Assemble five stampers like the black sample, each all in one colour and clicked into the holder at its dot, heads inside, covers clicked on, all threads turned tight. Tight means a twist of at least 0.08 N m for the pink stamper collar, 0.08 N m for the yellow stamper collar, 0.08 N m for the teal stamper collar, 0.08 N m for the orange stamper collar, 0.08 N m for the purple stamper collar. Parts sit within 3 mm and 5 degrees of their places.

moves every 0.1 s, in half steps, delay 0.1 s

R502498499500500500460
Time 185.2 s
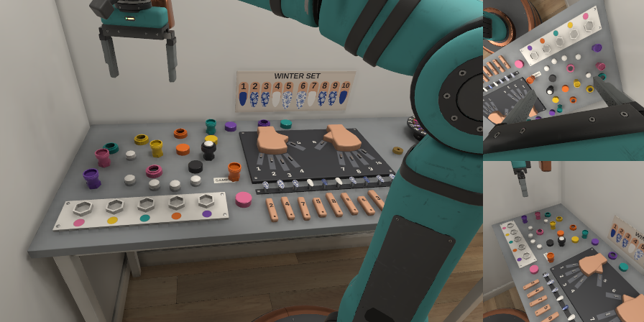C536 R451556397500600500400500508110

R496512498500500500460
R488534496500498500460
R472570494500494500474
R458606494500488500500
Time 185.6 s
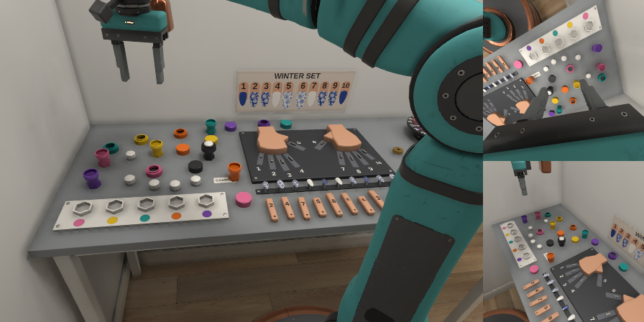C536 R450559397500600500400500507054

R444632493500484500500
R429646493500482500500
R409634491501480502500
R384610489501478502500
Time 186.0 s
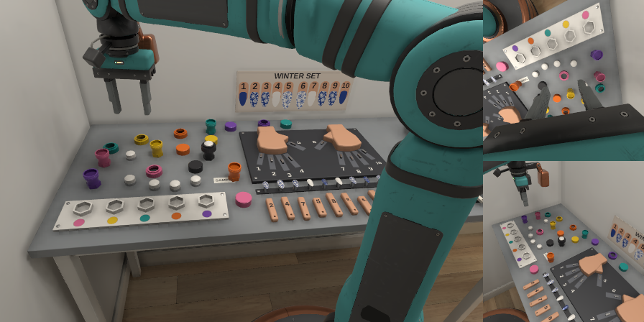C536 R441579396501600500400501499054

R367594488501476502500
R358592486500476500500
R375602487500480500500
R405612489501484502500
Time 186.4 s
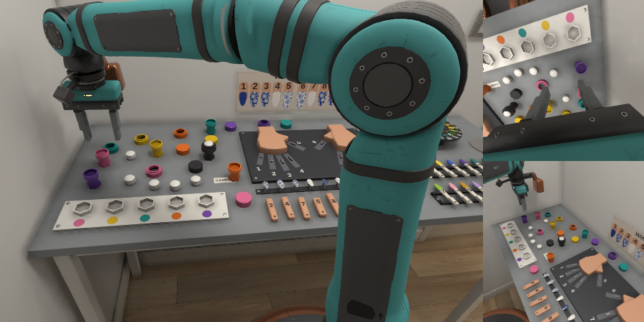C536 R421595395501600500401501487054

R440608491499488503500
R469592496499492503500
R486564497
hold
